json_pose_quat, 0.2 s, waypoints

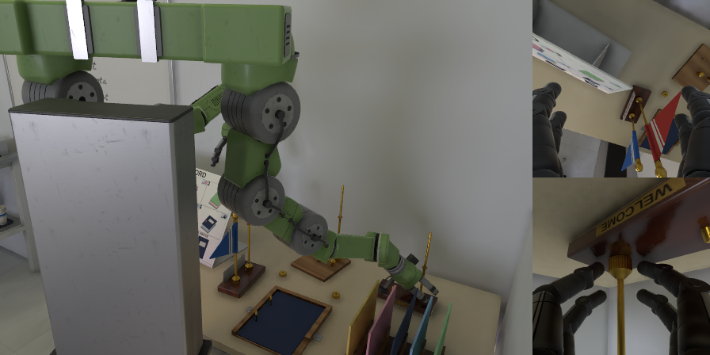R 444 -628 51, 35 -63 -70, 87 49 0, 35, tips 18 -26 147, 18 26 147, -18 26 147, -18 -26 147. L 636 -19 333, 0 0 -100, 0 -100 0, 126, tips 18 74 147, 18 -74 147, -18 -74 147, -18 74 147. Base. Camera -690 -344 815, 92 15 -36, 17 -98 2
{"right": {"position": [0.444, -0.628, 0.051], "rotation": [0.336, 0.463, 0.796, -0.197], "gripper": 0.035, "thumb": [0.018, -0.026, 0.147], "index": [0.018, 0.026, 0.147], "middle": [-0.018, 0.026, 0.147], "ring": [-0.018, -0.026, 0.147]}, "left": {"position": [0.636, -0.019, 0.333], "rotation": [0.001, -1.000, 0.000, 0.001], "gripper": 0.126, "thumb": [0.018, 0.074, 0.147], "index": [0.018, -0.074, 0.147], "middle": [-0.018, -0.074, 0.147], "ring": [-0.018, 0.074, 0.147]}, "base": [0.000, 0.000, 0.000]}

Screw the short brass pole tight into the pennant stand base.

{"right": {"gripper": 0.033, "thumb": [0.018, -0.023, 0.147], "index": [0.018, 0.023, 0.147], "middle": [-0.018, 0.023, 0.147], "ring": [-0.018, -0.023, 0.147]}, "left": {"rotation": [0.000, -1.000, 0.000, 0.001]}}
